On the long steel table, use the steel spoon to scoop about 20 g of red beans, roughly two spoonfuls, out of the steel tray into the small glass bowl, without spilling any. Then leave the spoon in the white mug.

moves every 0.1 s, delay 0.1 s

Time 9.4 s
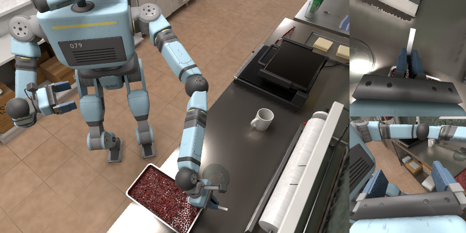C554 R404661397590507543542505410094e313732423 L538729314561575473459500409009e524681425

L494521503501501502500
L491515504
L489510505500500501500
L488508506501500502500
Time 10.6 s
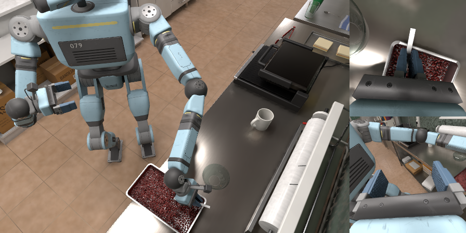C554 R404661397590507543542505410094e313732423 L523743321552582476458500409009e524688427

L486503506502500503500
L486503506502500503500
L485504506502500504500
L486504507502500504500
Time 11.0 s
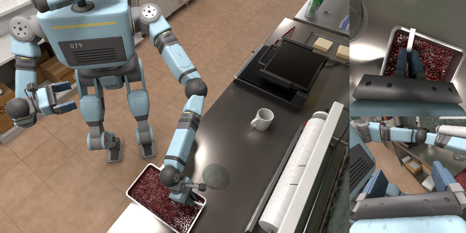C554 R404661397590507543542505410094e313732423 L516744323548585478458500409009e524690428

L487503506502500504500
L492501503503500506500
L497498499504500509500
L501496498504500509500
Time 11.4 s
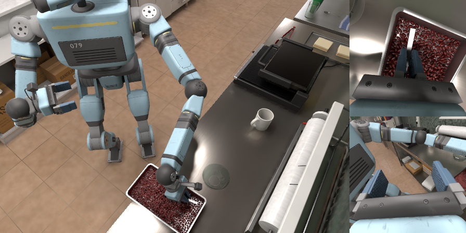C554 R404661397590507543542505410094e313732423 L511746326541589481458500409009e524691429

L502496498503500509500
L501495497503500508500
L500493496503500506500
L499490495
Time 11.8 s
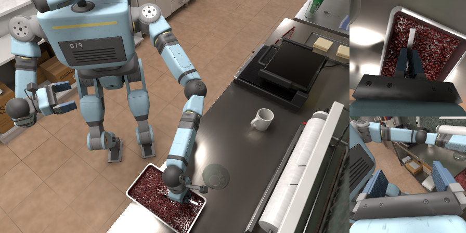C554 R404661397590507543542505410094e313732423 L512744325529595486458500409009e523690427

L498489494500500501500
L497493491
L496497491
L502499505
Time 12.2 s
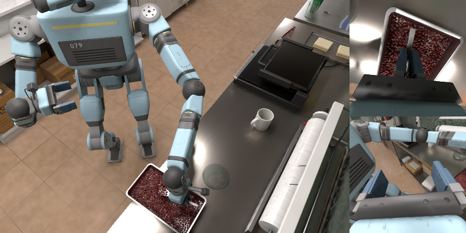C554 R404661397590507543542505410094e313732423 L511740322526596488458500409009e520688425

L508500518
L503501504
L493500484
L495500493
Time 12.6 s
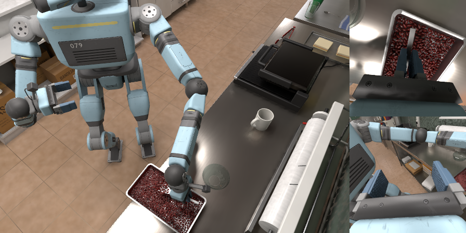C554 R404661397590507542542505409094e312732423 L512740324526596487458499409009e523688427

L504500512
L507500511
R502499502 L501499499
L495500494501500500500
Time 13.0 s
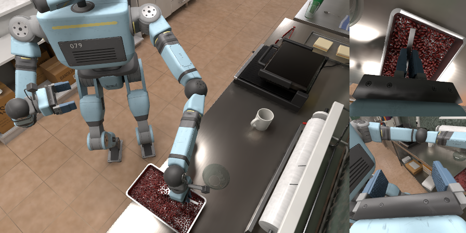C554 R404661397590507542542505409094e312732423 L512740324526596487458499409009e523688427

R498501498
L501499500
hold
hold
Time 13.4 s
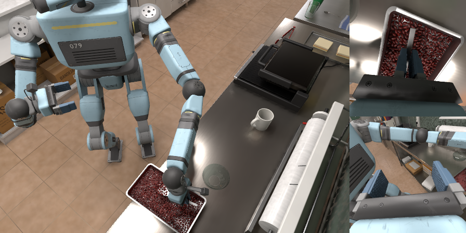C554 R404661397590507543542505410094e313732423 L511740323526596488458500409009e521688426

hold
hold
hold
hold
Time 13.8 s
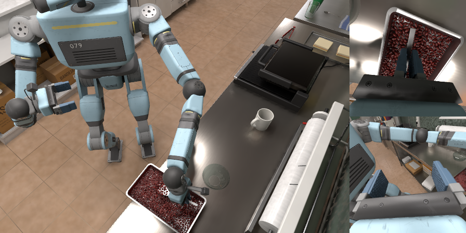C554 R404661397590507543542505410094e313732423 L511740323526596488458500409009e522688426

L504498499500502500500
L509496499500504500500
L514493499500506500500
L517492499500507500500
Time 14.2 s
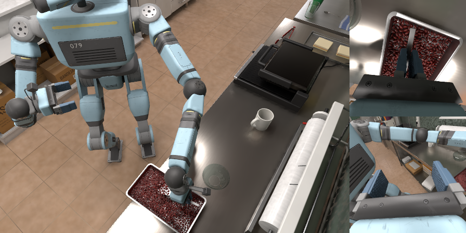C554 R404661397590507543542505410094e313732423 L513739323526596487455500410009e523687426

L520491499500509500500
L523492499500511500500
L525493499500512500500
L525495499500513500500
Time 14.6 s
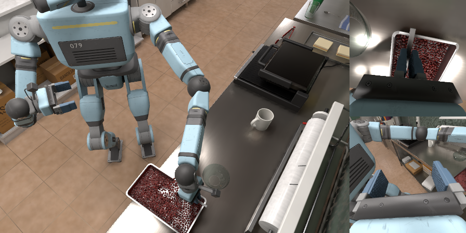C554 R404661397590507543542505410094e313732423 L522735322524596484443500418009e527685428

L525497499500513500500
L524498500500512501500
L524499501499512500500
L524500501499513500500
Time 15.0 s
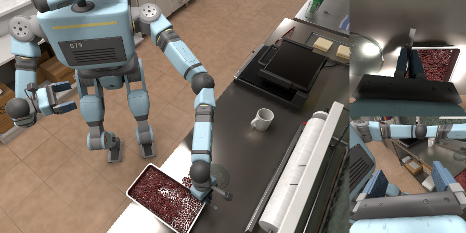C554 R404661397590507543542505410094e313732423 L533734322520596480428500430009e532683431

L523501501500513500500
L523502502500512500500
L521503502500512500500
L520504503500512500500
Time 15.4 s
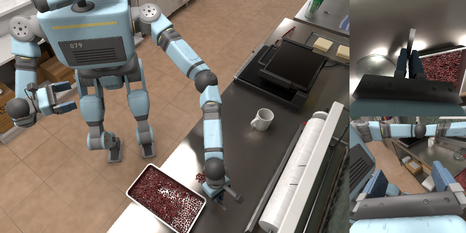C554 R404661397590507543542505410094e313732423 L544734322516596475416500446009e535682433

L518504503500510500500
L516505503500509500500
L511504503500507500500
L508502502499505500500
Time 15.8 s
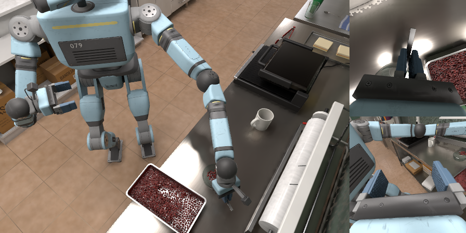C554 R404661397590507543542505410094e313732423 L552736323511596473408500461009e537682435

L503499500494504503500
L498496499489503506500
L497494500487502507500
L497492501485502507500
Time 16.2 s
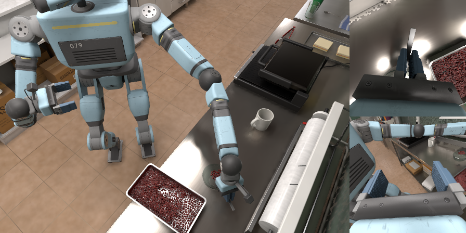C554 R404661397590507543542505410094e313732423 L553736324505593464406493467009e541684439

L497493501485503508500
L498493501485503508500
L498493502485503507500
L498493503485503508500
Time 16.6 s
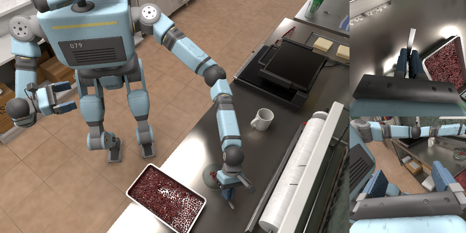C554 R404661397590507543542505410094e313732423 L552733324493583444407475474009e548689449

L498494504485504508500
L499494504485505508500
L498494503486506509500
L498495503488507509500
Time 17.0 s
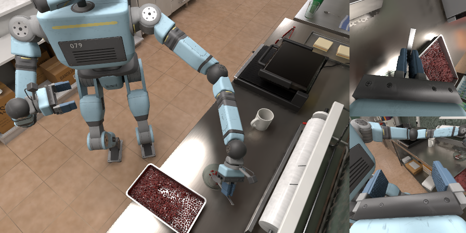C554 R404661397590507543542505410094e313732423 L551730325480566428410459488009e552694458

L497495503488508509500
L497495504488509509500
L498496504489509509500
L498496504489509509500
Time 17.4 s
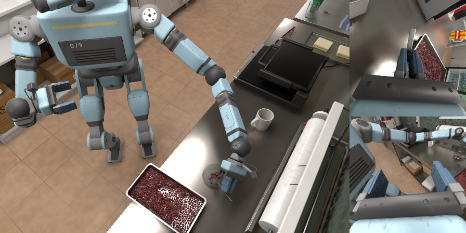C554 R404661397590507543542505410094e313732423 L550727327463548420416446507009e550701462

L498496504488509509500
L498495505488509509500
L499495505489509509500
L499496505489509509500
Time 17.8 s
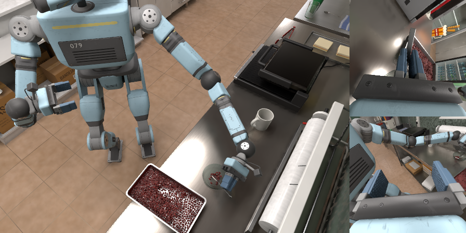C554 R404661397590507543542505410094e313732423 L550725329446527420427438529009e545708462

L499497505489508509500
L500497505490507508500
L500498503494505504500
hold
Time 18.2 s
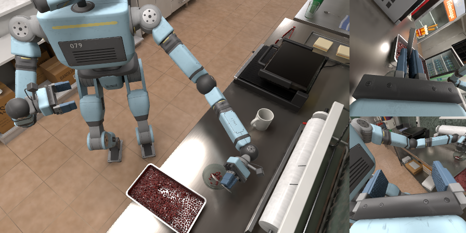C554 R404661397590507543542505410094e313732423 L549724332434506425440435548009e540711457

L499500500500500500500
hold
L500500500
hold
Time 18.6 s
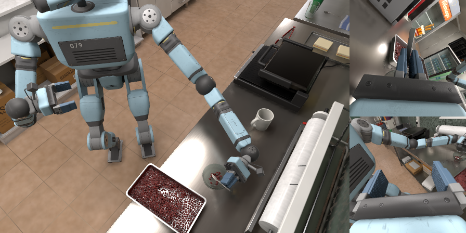C554 R404661397590507543542505410094e313732423 L549724332433504426442436549009e539711457

L500499498503497497500
L499499496507494493500
L499499496510492490500
L500500496511491489500
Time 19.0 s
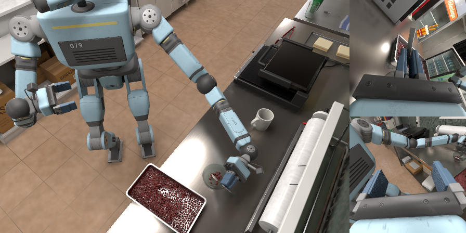C554 R404661397590507543542505410094e313732423 L549723331437511423436437543009e541711459

L500500495511491488500
L501500495510491488500
L501500496510490489500
L501499496511490489500
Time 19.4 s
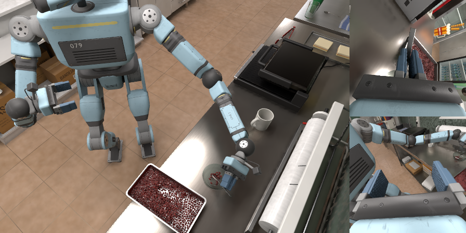C554 R404661397590507543542505410094e313732423 L549724329452534419420444524009e548705463

L502500496511491489500
L503500496511491489500
L502501497511491489500e506483494
L503501497510491489500
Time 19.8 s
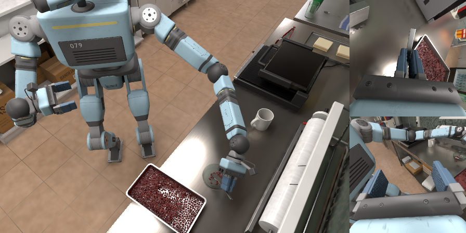C554 R404661397590507543542505410094e313732423 L550724327472554421410457503009e554696463

L503501497510491489500
L504500497511490488500
L503500498511490488500
L504500498511491489500
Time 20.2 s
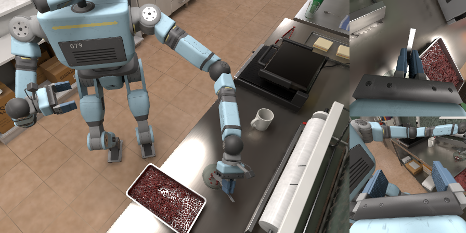C554 R404661397590507543542505410094e313732423 L551724325494569428405475484009e554690459

L503501497511491489500
L500501496510490490500
L491498490507489492500
L481496484503490495500
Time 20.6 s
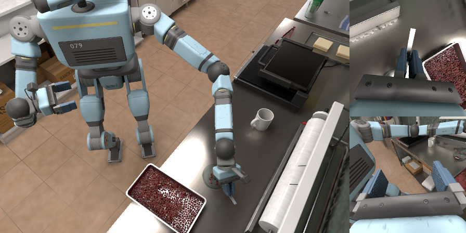C554 R404661397590507543542505410094e313732423 L552724324516579441406495467009e551686451

L472497479500490497500
L468497477499489498500
L466497476498489499500
L466497476498490499500
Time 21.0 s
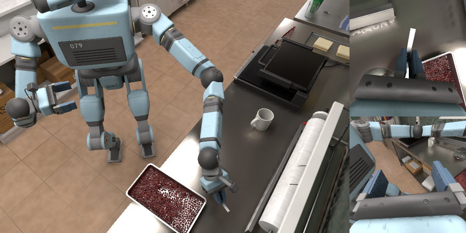C554 R404661397590507543542505410094e313732423 L541723316530579446412501452009e541685440

L466500477498490499500
L466501478498490499500
L466506479499490499500
L467511479499490499500e459488472
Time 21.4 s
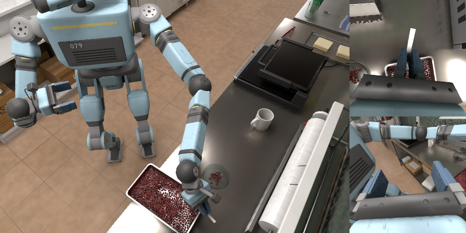C554 R404661397590507543542505410094e313732423 L526723305539577449421500439009e526685427

L472512483498492499500e466484476
L480508488498494499500e472491484
L489506494
L497502498500499500500
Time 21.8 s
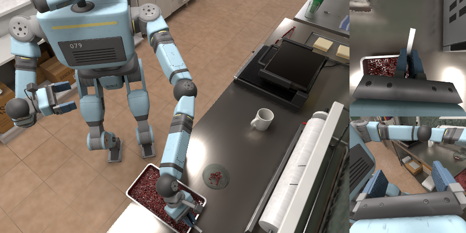C554 R404661397590507543542505410094e313732423 L514727298547575453430500429009e510680417

hold
hold
hold
hold
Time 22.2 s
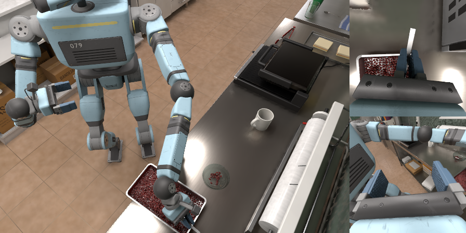C554 R404661397590507543542505410094e313732423 L513728297547575454430500428009e508680416

L499510501
L497519503501500501500
L495523504
L494521505501500501500
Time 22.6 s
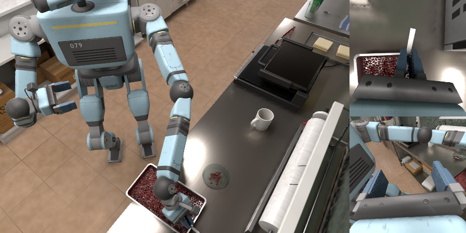C554 R404661397590507543542505410094e313732423 L512732298547575454430500428009e507682417

L493516507
L491510509501500501500
L490508510502500502500
L490507510503500502500
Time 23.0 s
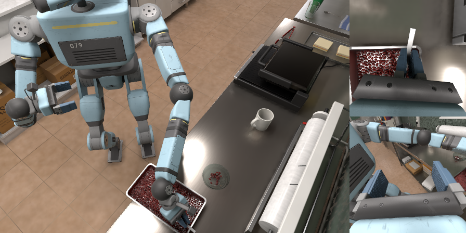C554 R404661397590507543542505410094e313732423 L509739301546576455430500428009e508686418

L489506510503500503500
L489505510503500504500
L489505511503500504500
L489505511504500503500
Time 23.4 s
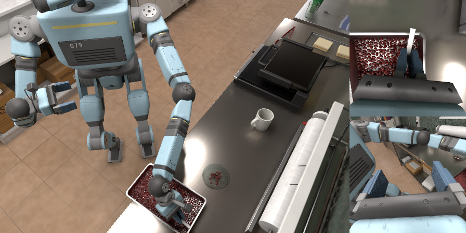C554 R404661397590507543542505410094e313732423 L504742305542581459430500428009e510688420

L489506511504500503500
L489506510503500504500
L489505511504500504500
L489504510504500504500
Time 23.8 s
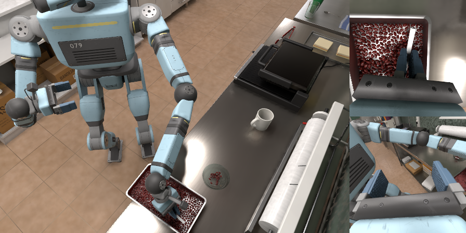C554 R404661397590507543542505410094e313732423 L500744310538585463430500428009e512690422

L493502507505500505500
L498500503506500507500
L501498500507500507500
L502496499507500507500
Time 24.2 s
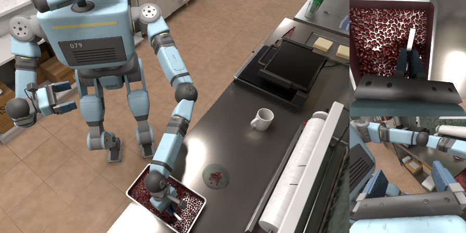C554 R404661397590507543542505410094e313732423 L497745313531590470430500428009e512690422

L502495499506500507500
L502493500505500505500
L503490501503500503500
L503488501
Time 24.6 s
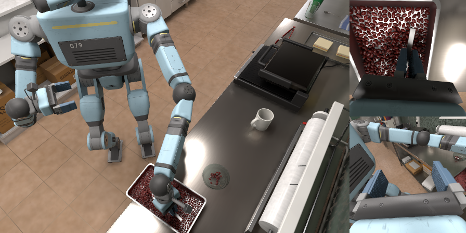C554 R404661397590507543542505410094e313732423 L497743313522595479430500428009e510688420

L498492497501500501500
L495497494
L503499504
L513500514
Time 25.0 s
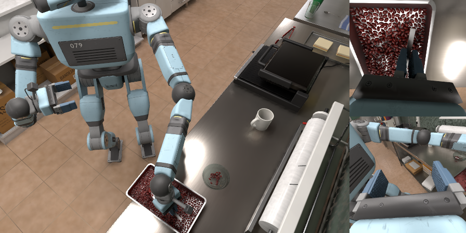C554 R404661397590507543542505410094e313732423 L497740312520596480430500428009e509686419

L504500502
L488500487500500500500
L492500495
R498501499 L508500510
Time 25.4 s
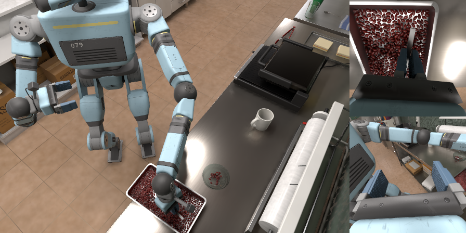C554 R405661397590507543542505410094e313732423 L498740313520596480430500428009e509686419

L510500509
R503499502 L500499499
L494500495
R497501498
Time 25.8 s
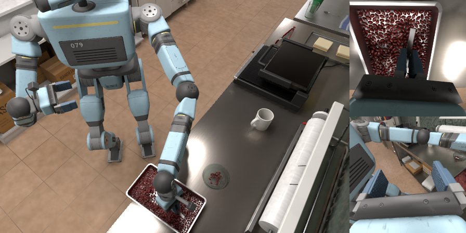C554 R405661398590507543542505410094e312732423 L499740314520596480430500428009e512687420

hold
L502499501
hold
R499500499
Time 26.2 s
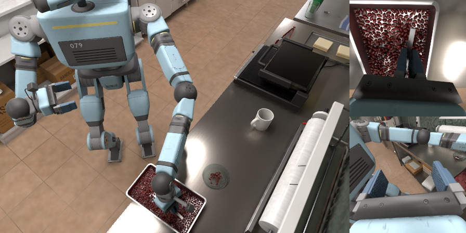C554 R404661397590507543542505410094e312732423 L499740314521596480430500428009e512686420

hold
hold
L506498501500501500500
L511495501500502500500
